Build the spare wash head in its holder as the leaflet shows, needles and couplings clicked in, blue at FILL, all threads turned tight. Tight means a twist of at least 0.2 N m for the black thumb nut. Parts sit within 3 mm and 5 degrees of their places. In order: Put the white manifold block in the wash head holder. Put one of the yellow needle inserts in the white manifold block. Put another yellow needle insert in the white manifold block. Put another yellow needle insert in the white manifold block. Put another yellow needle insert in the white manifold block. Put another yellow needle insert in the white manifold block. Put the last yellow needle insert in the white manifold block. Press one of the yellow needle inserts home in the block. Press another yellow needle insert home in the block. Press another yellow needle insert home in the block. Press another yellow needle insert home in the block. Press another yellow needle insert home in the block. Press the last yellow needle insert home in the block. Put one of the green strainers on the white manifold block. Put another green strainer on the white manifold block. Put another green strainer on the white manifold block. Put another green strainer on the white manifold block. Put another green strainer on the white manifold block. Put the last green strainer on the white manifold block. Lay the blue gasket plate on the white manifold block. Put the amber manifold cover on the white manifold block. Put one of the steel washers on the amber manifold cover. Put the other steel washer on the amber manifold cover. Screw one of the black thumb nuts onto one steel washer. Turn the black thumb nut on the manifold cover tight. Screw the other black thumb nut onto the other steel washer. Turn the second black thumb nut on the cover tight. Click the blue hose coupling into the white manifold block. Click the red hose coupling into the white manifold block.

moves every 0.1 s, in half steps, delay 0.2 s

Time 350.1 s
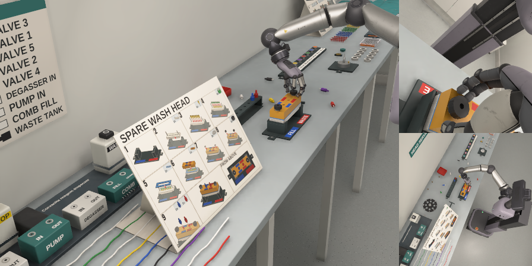C527 R575654622500600500565500424037t512515604i520565605m505564605r492534555e625587621

R499464498500496500500t500504500i500495500
R496456500500480500500t500503499i499498499
R492460501500458500500t500509498i499495499m500495499r500500499
R484466504500438500500t500502500i500498500m500498500r500499500
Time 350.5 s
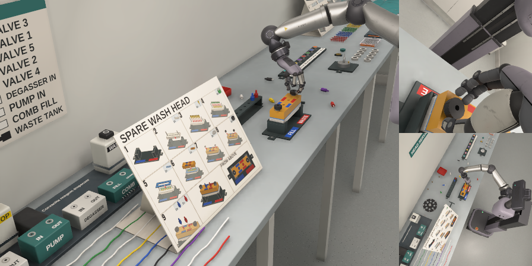C527 R575650622500600500567500426028t513519604i520560605m505559605r492534555e625586620

R477474507500424500500t501507499i500496500m500496499r500500499
R472480511500418500500t500496501i500501500m500502500r500500501
R471486514502414499500
R469490514502414499500e461486460
